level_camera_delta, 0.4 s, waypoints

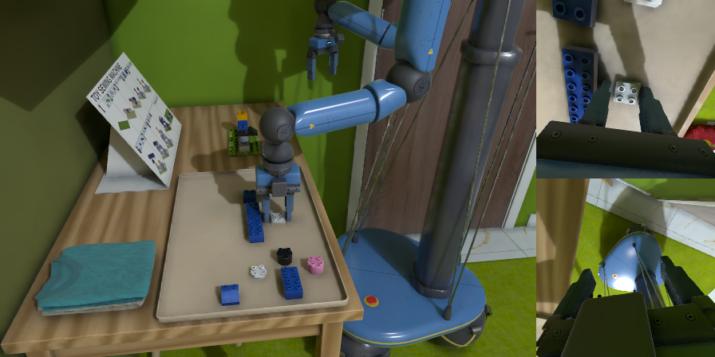R 182 416 1414, 0 100 -1, 78 0 62, 94. L 12 556 768, 0 100 0, 100 0 8, 41. Base. Camera 574, -1 51 86, 100 2 0

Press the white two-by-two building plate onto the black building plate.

R500499500 L500500500500499500460 B500500500
